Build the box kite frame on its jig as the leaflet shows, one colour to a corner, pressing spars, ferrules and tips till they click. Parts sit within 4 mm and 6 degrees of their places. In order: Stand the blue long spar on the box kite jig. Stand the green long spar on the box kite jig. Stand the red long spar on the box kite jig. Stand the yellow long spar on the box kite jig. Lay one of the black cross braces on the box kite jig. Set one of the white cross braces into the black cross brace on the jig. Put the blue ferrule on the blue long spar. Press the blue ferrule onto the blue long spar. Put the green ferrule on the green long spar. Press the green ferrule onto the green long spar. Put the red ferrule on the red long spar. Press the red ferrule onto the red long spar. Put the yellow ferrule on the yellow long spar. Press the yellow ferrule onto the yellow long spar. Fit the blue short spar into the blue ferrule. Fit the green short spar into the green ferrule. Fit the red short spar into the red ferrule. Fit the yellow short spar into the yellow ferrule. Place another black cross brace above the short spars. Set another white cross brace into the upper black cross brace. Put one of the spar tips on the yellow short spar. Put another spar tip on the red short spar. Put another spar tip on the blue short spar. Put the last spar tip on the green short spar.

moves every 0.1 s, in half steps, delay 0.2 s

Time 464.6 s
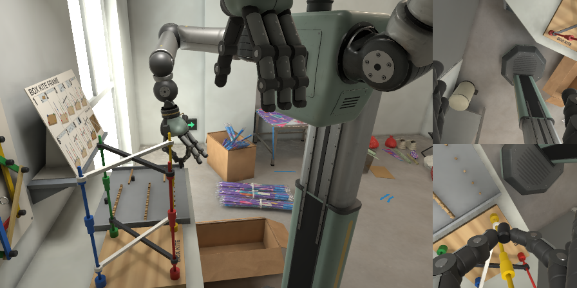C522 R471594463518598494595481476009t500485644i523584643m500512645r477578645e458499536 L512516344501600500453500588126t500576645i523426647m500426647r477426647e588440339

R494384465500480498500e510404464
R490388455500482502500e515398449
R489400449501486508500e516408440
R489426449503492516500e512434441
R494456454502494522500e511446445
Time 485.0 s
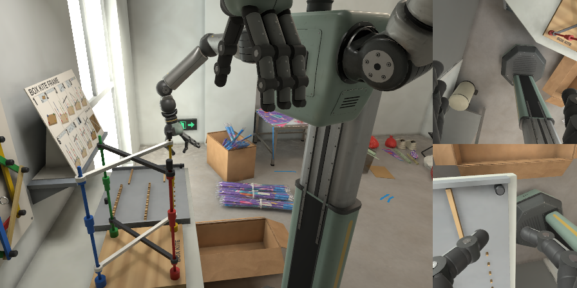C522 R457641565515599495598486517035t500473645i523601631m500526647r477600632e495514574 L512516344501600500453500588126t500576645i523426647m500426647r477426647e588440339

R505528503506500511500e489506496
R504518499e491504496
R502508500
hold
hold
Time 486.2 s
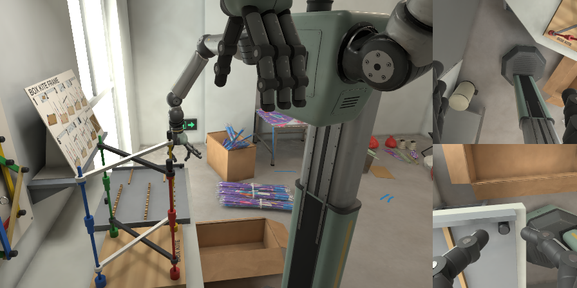C522 R457651569506600501599494515035t500473645i523601631m500526647r477600632e493515572 L511516344501600500453500588126t500576645i523426647m500426647r477426647e588441339

hold
R501514496500498502500t500501500i500502498m500498500r500503497
R501528494t500504500m500495500
R501524496502500502500t500508500m500492500
R502514500t500510500i500502498m500490500r500503497
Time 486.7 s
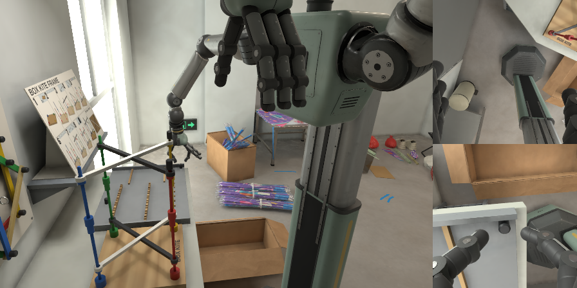C522 R457654568505600501599495516034t500473645i523601631m500525647r477600632e490516571 L512516344501600500453500588126t500576645i523426647m500426647r477426647e588441339

R504506501t500511500m500494500
Rt500504500m500494500
Rt500505500m500496500
Rt500504498i500502498m500492497r500503497
Rt500511495i500499500m500482491r500501499
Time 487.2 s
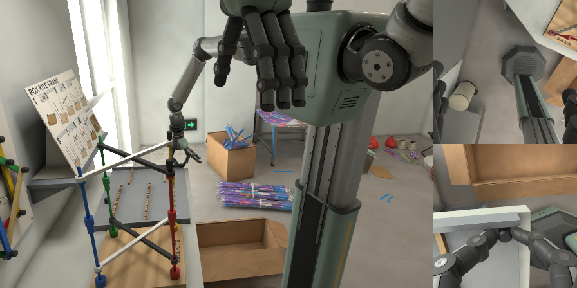C522 R457657568505600502599495516014t500483645i523600631m500515647r477599633e489518570 L512516344501600500453500588126t500576645i523426647m500426647r477426647e588441339

Rt500518491i500496503m500472484r500498502
Rt500519491i500495504m500471484r500495504
Rt500519491i500496503r500495504
R502496500i500497502r500495504
R502488500i500498501r500496503
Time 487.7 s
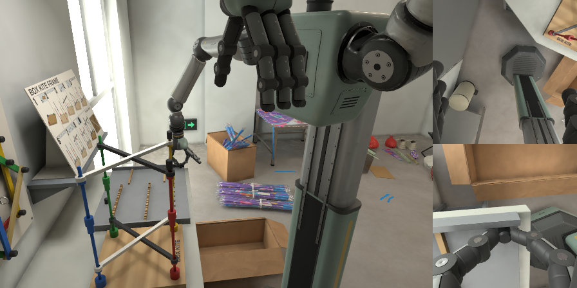C522 R457657568505600502599495516009t500485644i523592638m500513646r477595636e489518570 L511516344501600500453500588126t500576645i523426647m500426647r477426647e588441339

R502476498r500497502
R504456497498498500500
R503436493498494500500
R498412478498490498500i500503498r500498501
R495396460496486499500
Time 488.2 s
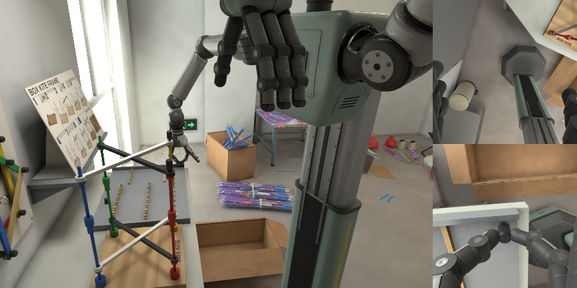C522 R457650567505600501598495517009t500485644i523585642m500513646r477589640e496513574 L511516344501600500453500588126t500576645i523426647m500426647r477426647e588441339

R492394443496486499500r500497502
R489398427495488497500r500497502
R485408415495488497500
R484420409495490497500r500499500
R482426400497490496500
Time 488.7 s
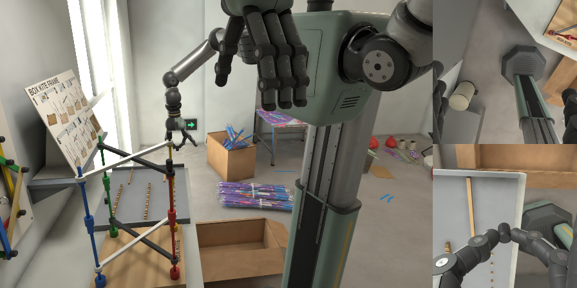C522 R454620551505600498595496530009t500485644i523585643m500513646r477586642e505507578 L512516344501600500453500588126t500576645i523426647m500426647r477426647e588441339

R481432396498490498500r500499500
R483438391496492499500r500497501
R484444399498494498500r500496502
R490462431498494498500r500496502
R496482466r500496502
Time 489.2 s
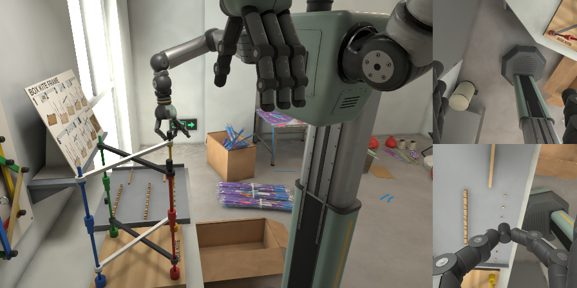C522 R449602524507600496592495538009t500485644i523585643m500513646r477582643e494509573 L511516344501600500453500588126t500576645i523426647m500426647r477426647e588441339

R501492486
R502492487
R501492486
R500492486500498500500
R500492486
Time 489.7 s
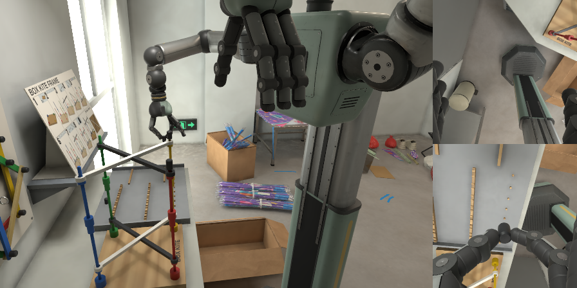C522 R448599518507600495592495539009t500485644i523585643m500513646r477579645e491510571 L512516344501600500453500588126t500576645i523426647m500426647r477426647e588441339

R500492486
R501490486
R501490486500498500500
R501492484
R500492486
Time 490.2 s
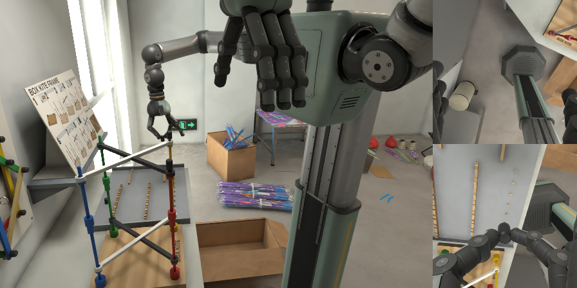C522 R447598514507600496591495540009t500485644i523585643m500513646r477578645e488510570 L511516344501600500453500588126t500576645i523426647m500426647r477426647e588441339

R500492488
R500492486
R500490486500498500500e488500492
R500490486e488498492
R496476456500496500500e465472474 Le496500499
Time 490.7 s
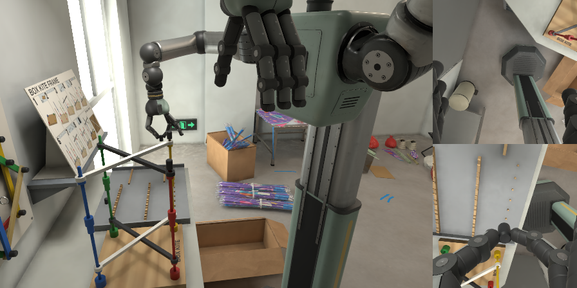C522 R446596510508600496591495541009t500485644i523585642m500513646r477578645e485511568 L511516344501600500453500588126t500576645i523426647m500426647r477426647e588440339

R489458417498494500500e440452446
R479436380500492500500e413432422
R473422359502490500500e400412398
R472420355502490502500e408404384
R479438374502490502500e434420394
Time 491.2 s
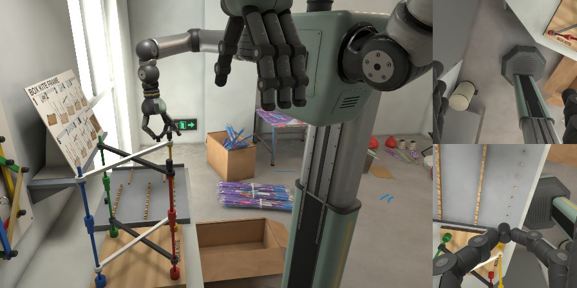C522 R443587490509599495588495546009t500485644i523585642m500513646r477578645e471501555 L512516344501600500453501588126t500576645i523426647m500426647r477426647e588441339

R486452387500490500500e451432399
R485450391498490500500e461440395
R487452391498492500500e470444392
R484454389500492500500e478448386
R484456387500490502500e484460385
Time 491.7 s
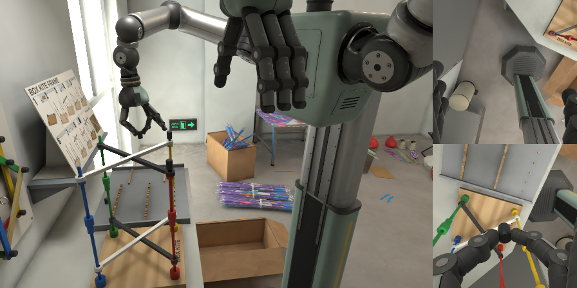C522 R438573460509600497584494553009t500485644i523585642m500513646r477578645e458481525 L512516343501600500453500588126t500576645i523426647m500426647r477426647e588441339

R484456385500490502500e491466384
R485456383500490502500e502466376
R486456385500490502500e515462369
R486458387500490502500
R484460385501490504500
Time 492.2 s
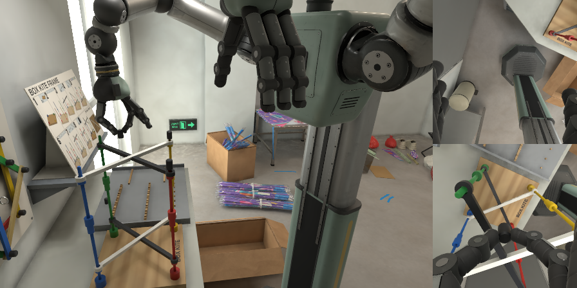C522 R432562428508600499579494561009t500485644i523585642m500513646r477578645e457470492 L511516343501600500453500588126t500576645i523426647m500426647r477426647e588441339

R484466385503490504500
R484474387503490504500
R486488399503492504500
R490500423503494506500
R496510454501496506500
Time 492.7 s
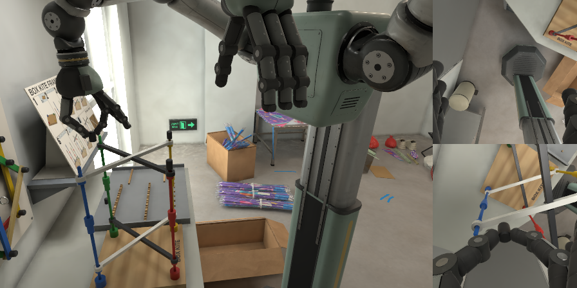C522 R427553394506600503573493568009t500485644i523586642m500513646r477578645e469472452 L512516343501600500453500588126t500576645i523426647m500426647r477426647e588441339

R499520484501498504500
R499520504
R499512506498500502500
hold
R503502504
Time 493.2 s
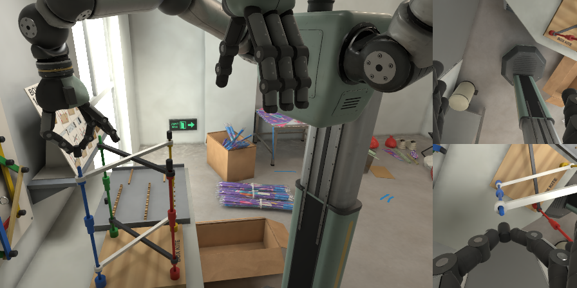C522 R426557387504600505572494569009t500485644i523586642m500513646r477578645e473478443 L512516343501600500453500588126t500576645i523426647m500426647r477426647e588441339

hold
hold
hold
hold
R501498508
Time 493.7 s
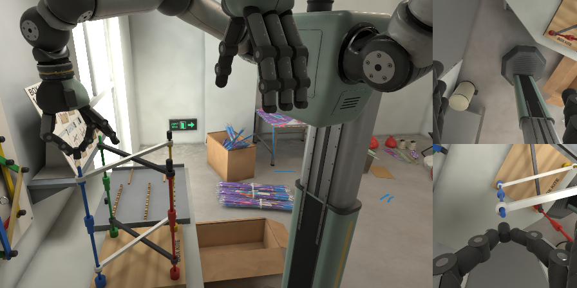C522 R426557387503600505572495569009t500485644i523586642m500513646r477578645e473478443 L512516343501600500453500588126t500576645i523426647m500426647r477426647e588441339

R502498510
R502500512
hold
hold
R503500506
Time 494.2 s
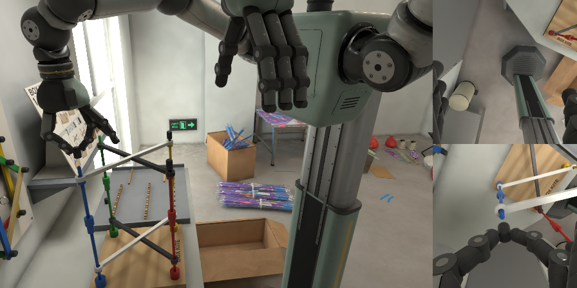C522 R426557388503600504572495569009t500485644i523586642m500513646r477578645e472478445 L512516343501600500453500588126t500576645i523426647m500426647r477426647e588441339

R499514506502500500500
R495526507502500502500
R499526504
R503518504
R507516503
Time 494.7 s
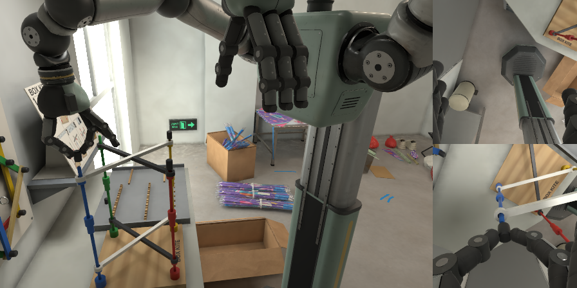C522 R425561388502600506572494569009t500485644i523586642m500513646r477578645e472480444 L512516343501600500453500588126t500576645i523426647m500426647r477426647e588441339

R507512503
R505506505
hold
hold
hold
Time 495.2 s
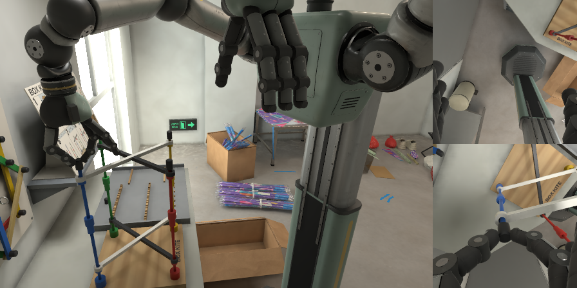C522 R425565388502600506572494569009t500485644i523586642m500513646r477578645e471481444 L512516343501600500453500588126t500576645i523426647m500426647r477426647e588441339

hold
R503498504
hold
R505500503
R503500504
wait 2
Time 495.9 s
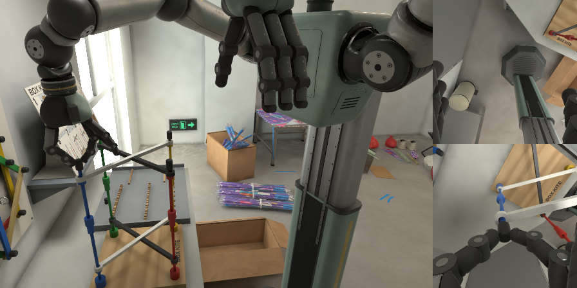C522 R426565388502600506572494569009t500485644i523586642m500513646r477578645e471481444 L512516343501600500453500588126t500576645i523426647m500426647r477426647e588441339

R503508506t500524487m500465479
R503518506t500525486m500464478r500499500
R503520506t500525486
R503520504m500463477
R503518504
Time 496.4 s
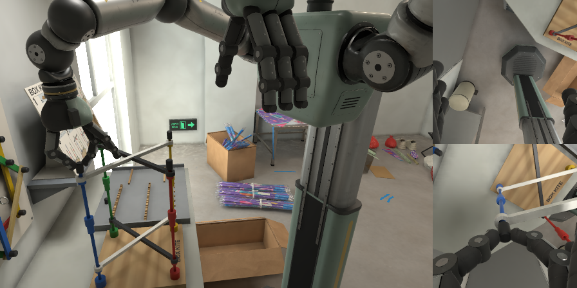C522 R425568388502600506572494569009t500486643i523586642m500513646r477577645e470483444 L512516343501600500453500588126t500576645i523426647m500426647r477426647e588441339

R503520506
R503514506
R503506504t500523488m500462476
R501502504
R503500504
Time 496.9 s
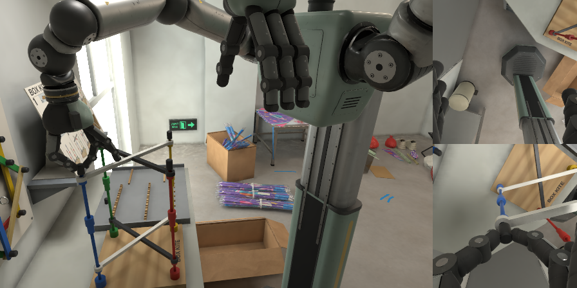C522 R426568388502600505572495569008t500487643i523586642m500513646r477577645e470484444 L512516343501600500453500588126t500576645i523426647m500426647r477426647e588441339

hold
R505500505
hold
hold
R503500504t500518492m500470484
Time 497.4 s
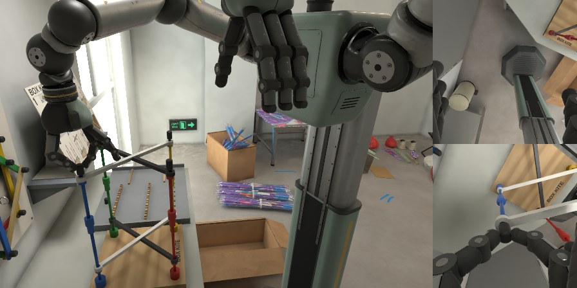C522 R425568388502600506572494569009t500486643i523586642m500513646r477577645e470483444 L512516343501600500453500588126t500576645i523426647m500426647r477426647e588441339

R503498504t500506498i500501500m500489496
R503496506t500499500m500500501
R503492506m500501500
R501476508500502500500t500500499i500500501
R501458516498508498500t500500499i500498501m500500499
R493448554497518496500t500497500i500502499m500504500r500505498
R485450598495526497500t500491501i500510493m500508500r500515492
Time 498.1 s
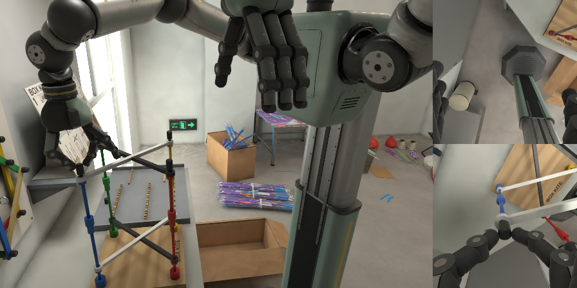C522 R425563389503600505574494568012t500485643i523586642m500514646r477577645e470480445 L512516343501600500453500588126t500576645i523426647m500426647r477426647e588441339

R479464622493530497500t500489501i500510493m500510500r500517491e451452627
R478480628493532495500t500491501i500512491m500508500r500515490e464464626
R482502625495536495500r500511492e466492626
R483518619493540495500t500497501i500506495r500508494e466514628
R484532613491542496500i500504496r500505496e474524629
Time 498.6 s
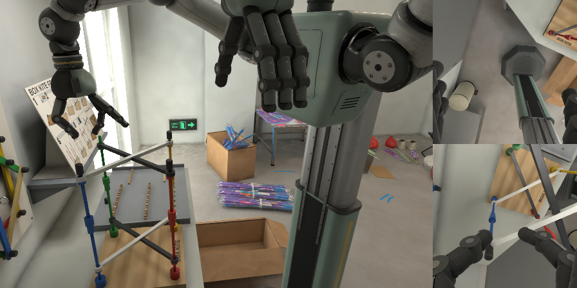C522 R421555415506600499588495547032t500475644i523594636m500525646r477596635e459470480 L512516344501600500453500588126t500576645i523426647m500426647r477426647e588441339

R484540615491546496500i500504496
R486546616489548498500i500504496
R487546612490546500500r500501499
R486552614490548500500
R485554608490550500500
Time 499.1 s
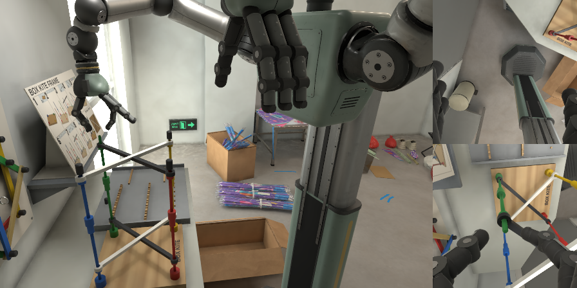C522 R416566446506599487600495507036t500473645i523596635m500526646r477602630e456480518 L512516343501600500453500588126t500576645i523426647m500426647r477426647e588441339

R486558602490548502500
R487564596491546504500r500502498
R484574592491546506500
R482580582493544505500
R480590573493540505500e527562546
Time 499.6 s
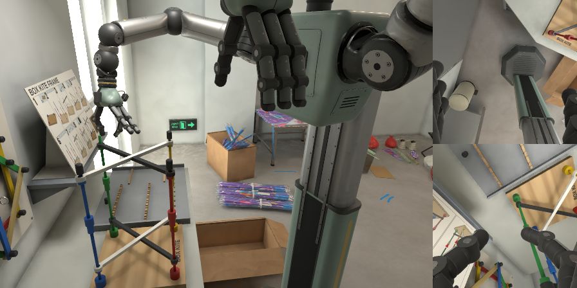C522 R411583475496597476592494462036t500472645i523596635m500526646r477601631e464496546 L512516344501600500453500588126t500576645i523426647m500426647r477426647e588441339

R478598561493536505500
R476604547495532505500
R475606531497526507500
R475612519497520507500
R475614507497516505500
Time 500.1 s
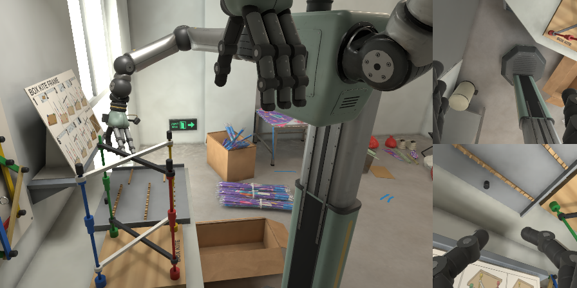C522 R403610492483595474574494433036t500472645i523596635m500526646r477601631e468510552 L512516344501600500453500588126t500576645i523426647m500426647r477426647e588441339

R477614494499512504500e461548442
R477610486499508504500e461550432
R480590481e471556438
R486568480e480550447
R491546483500500502500e486536458
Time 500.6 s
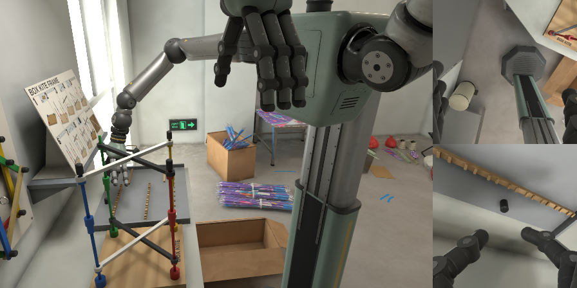C522 R396641493478594475564495424036t500472645i523596635m500526646r477601631e460523538 L511516344501600500453500588126t500576645i523426647m500426647r477426647e588441339

R496530489
R499516494
R501506496
R502500498500500500500
R502498498
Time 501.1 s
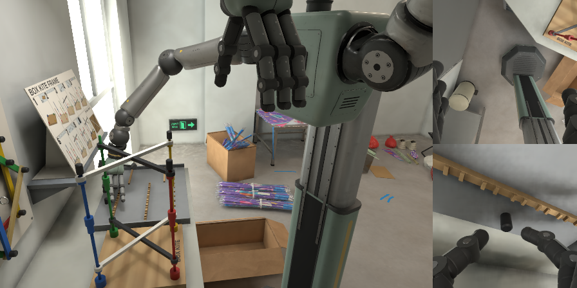C522 R393652490477594475564495424036t500472645i523596635m500526646r477601631e458529532 L512516344501600500453500588126t500576645i523426647m500426647r477426647e588441339

hold
hold
hold
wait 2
R503496495
hold
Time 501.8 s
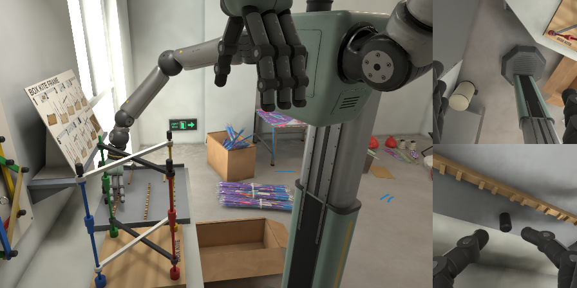C522 R393652489477594475564495424036t500472645i523596635m500526646r477601631e458529531 L512516344501600500453500588126t500576645i523426647m500426647r477426647e588441339

hold
hold
R500512498t500503500i500507494m500498500r500502498
R497526496t500506500m500494500
R497524494t500509500m500491500
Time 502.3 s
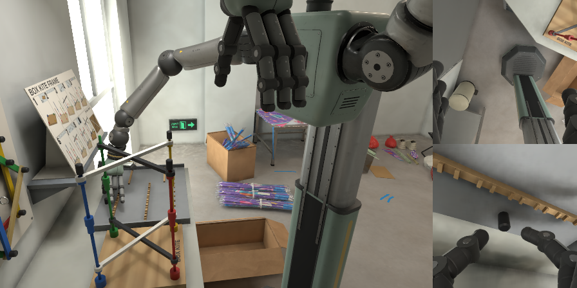C522 R393653489477594475564495424035t500473645i523597634m500526646r477601631e457530530 L512516344501600500453500588126t500576645i523426647m500426647r477426647e588441339

R497514494t500511500i500503497m500489500
R500504498t500502499m500497499r500502498
Rt500509497i500499501m500488496r500500499
Rt500502500i500502498m500498500r500502498
Rt500499501m500502501
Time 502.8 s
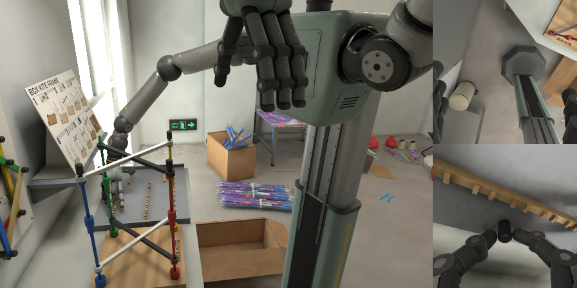C522 R392657488477594475564495424012t500483644i523600632m500513645r477599633e457533527 L512516344501600500453500588126t500576645i523426647m500426647r477426647e588441339

Rt500506498i500501499m500490496r500503498
Rt500514493i500498502m500478489r500499500
Rt500521490i500495504m500471485r500495504
Ri500493505m500474487r500494505
Rt500519492i500493505r500494505
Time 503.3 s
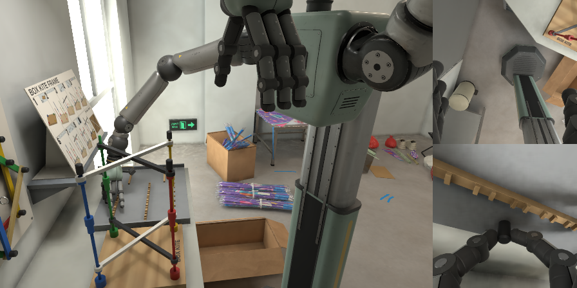C522 R392657488477594475564495424009t500485644i523597634m500512645r477597633e457533527 L511516344501600500453500588126t500576645i523426647m500426647r477426647e588441339

R505488503t500518492i500493505r500493505
R509476504i500493504m500473486r500495503
R516460499
R527442493i500496502r500497502
R541422480500496500500i500495503r500494503
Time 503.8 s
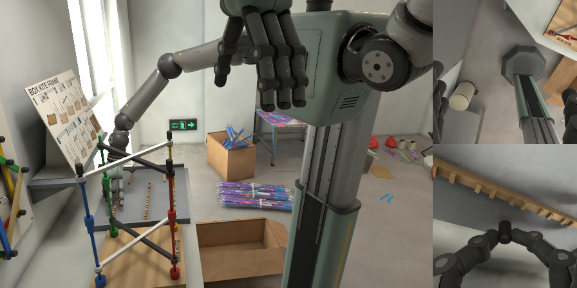C522 R394651488477594475564495424008t500486644i523585641m500512645r477589640e458530531 L511516344501600500453500588126t500576645i523426647m500426647r477426647e588441339

R553408466500494500500
R559402457500494500500
R561402455500494500500r500496502
R558400451500492498500r500495502
R552400452500490498500
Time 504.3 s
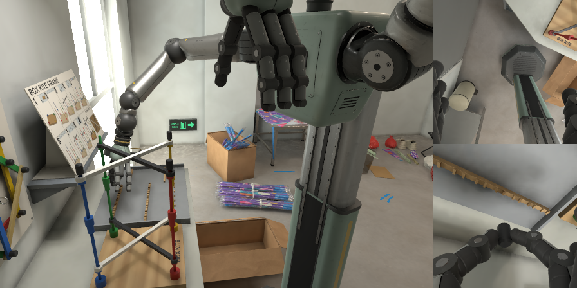C522 R407628479477594473568496427008t500486644i523581644m500512645r477582643e463516545 L512516344501600500453500588126t500576645i523426647m500426647r477426647e588441339

R546396449500488498500
R540396448500488498500
R533394447500484498500
R525392447500482498500
R514390445500480498500e483458473
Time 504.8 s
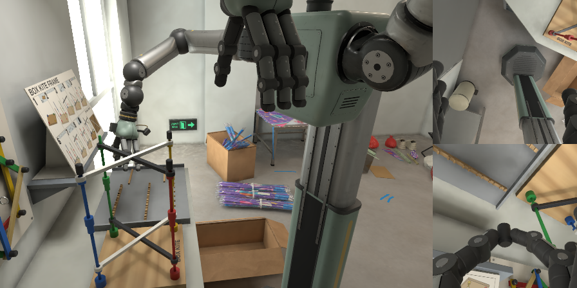C522 R419600466481594471576495435008t500486644i523581644m500512645r477578645e466508549 L512516344501600500453500588126t500576645i523426647m500426647r477426647e588441339

R506392444502478500500e477452461
R498388441500476500500e475452454
R494390442500474498500e476446447
R490394443500474498500e480440443
R487400441500474500500
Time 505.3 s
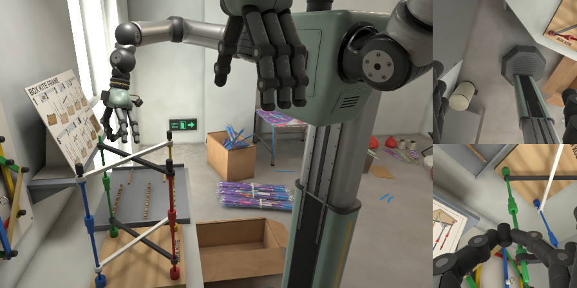C522 R420570451488594467588495454008t500486644i523581644m500512645r477578645e461495540 L512516344501600500453500588126t500576645i523426647m500426647r477426647e588441339

R490424445500474500500
R492454455500478500500
R495490474500488500500
R500514490
R502518500
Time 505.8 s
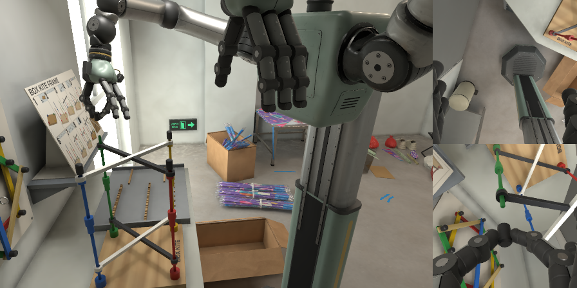C522 R417554438495594466596495473008t500486644i523581644m500512645r477578645e457486527 L512516343501600500453500588126t500576645i523426647m500426647r477426647e588441339

R502510502
hold
hold
hold
R505522507498498500500
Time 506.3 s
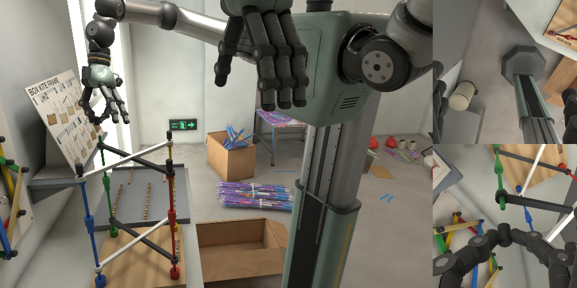C522 R417557438495594466596495473008t500486644i523581644m500512645r477578645e457487527 L512516344501600500453500588126t500576645i523426647m500426647r477426647e588441339

R508542511
R505536507
R502520498
R501514494
R503512493
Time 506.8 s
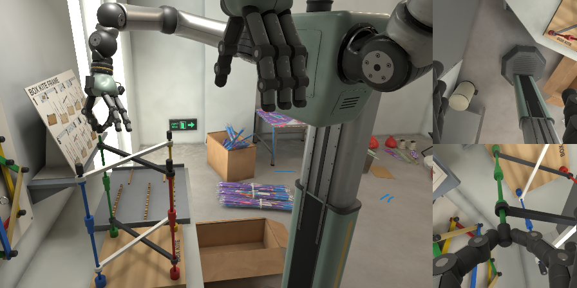C522 R418564439496594465596495473008t500486644i523581644m500512645r477578645e456491529 L512516344501600500453500588126t500576645i523426647m500426647r477426647e588441339

R504508497
hold
R502498502
hold
R502498502t500521490m500469482
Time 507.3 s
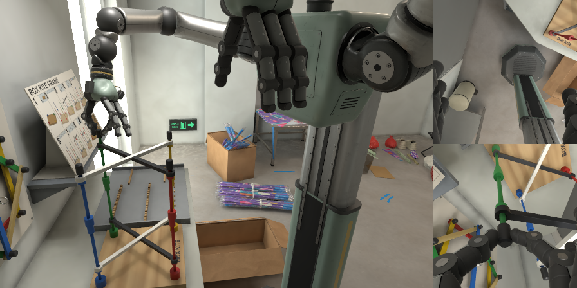C522 R418566438495594465596495473008t500486644i523581644m500512645r477578645e456492528 L512516343501600500453500588126t500576645i523426647m500426647r477426647e588441339

R502506502t500523488m500466479
R504516501t500524487m500465478
R504520501
R502520502
R502516502
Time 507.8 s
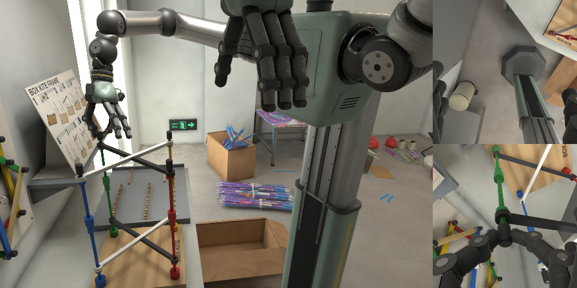C522 R418569438496594465596495473008t500486643i523581644m500512645r477578645e456493529 L512516343501600500453500588126t500576645i523426647m500426647r477426647e588441339

R503518504
R502510502
R502504502
R502500502
R502498502
